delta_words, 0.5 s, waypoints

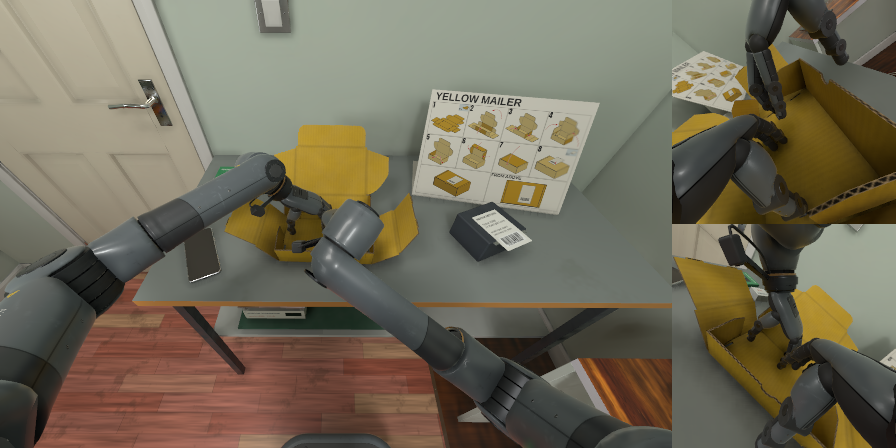R -7 486 389, -2 100 7, -14 -7 99, 96, tips 17 -12 122, 29 104 124, 6 107 125, -18 107 121. L -68 537 485, 1 100 3, -100 1 -9, 79, tips 17 1 123, 28 -95 125, 6 -95 125, -17 -95 121. Base. Head 0 47. Camera 555, 0 73 68, 100 0 0

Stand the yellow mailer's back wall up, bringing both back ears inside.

R right 29 up 53 away 11 ccw 14t500500500i500502500r500500500 L down 15 tipnear 1 tipleft 1 open 6t500501501i500500500m500489500r500500500 B500500500 E499500
